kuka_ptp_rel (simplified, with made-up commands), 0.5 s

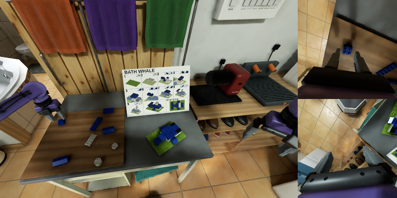R joints 151 95 53 128 43 145 -171, 351 -376 237, 0 0 -100, 50 86 0, 94. L joints 96 71 71 67 -54 -95 -134, 514 571 64, -1 0 -100, 38 -92 0, 44. Torso joints 754. Base. Camera 132 6 634, 71 5 -70, 7 -100 0

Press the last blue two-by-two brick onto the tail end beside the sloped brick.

R: PTP_REL {A1 0.02, A2 -0.09, A3 -0.05, A4 -0.03, A5 0.11, A6 -0.09, A7 0.11}
L: PTP_REL {A1 -0.39, A2 0.06, A3 -0.18, A4 -0.05, A5 -0.06, A6 0.90, A7 -0.45}
